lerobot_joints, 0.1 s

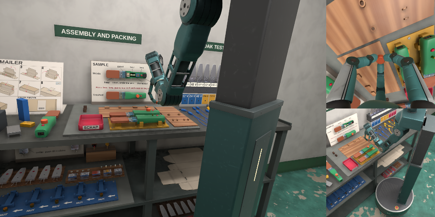R joints 22 21 107 -34 -102 -138, 452 -211 101, 1 -1 -100, -19 98 -1, 16, tips 0 -17 152, 14 8 151, -13 7 151. Torso joints 666. Base. Camera -313 537 357, 67 -70 -27, -70 -71 8
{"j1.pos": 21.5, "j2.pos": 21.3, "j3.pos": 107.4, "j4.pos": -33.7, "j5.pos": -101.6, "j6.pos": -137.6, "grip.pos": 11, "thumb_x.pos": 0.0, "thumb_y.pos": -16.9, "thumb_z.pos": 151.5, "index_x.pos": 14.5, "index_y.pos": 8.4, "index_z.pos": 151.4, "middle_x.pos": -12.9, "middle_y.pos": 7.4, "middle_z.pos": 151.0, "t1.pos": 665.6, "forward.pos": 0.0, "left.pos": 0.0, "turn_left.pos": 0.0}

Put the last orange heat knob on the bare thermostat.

{"j1.pos": 17.3, "j2.pos": 15.3, "j3.pos": 119.3, "j4.pos": -35.0, "j5.pos": -107.3, "j6.pos": -140.6, "grip.pos": 1, "thumb_x.pos": 0.0, "thumb_y.pos": 0.1, "thumb_z.pos": 142.6, "index_x.pos": -8.1, "index_y.pos": -5.2, "index_z.pos": 136.9, "middle_x.pos": 7.2, "middle_y.pos": -4.6, "middle_z.pos": 138.0, "t1.pos": 665.6, "forward.pos": 0.0, "left.pos": 0.0, "turn_left.pos": 0.0}
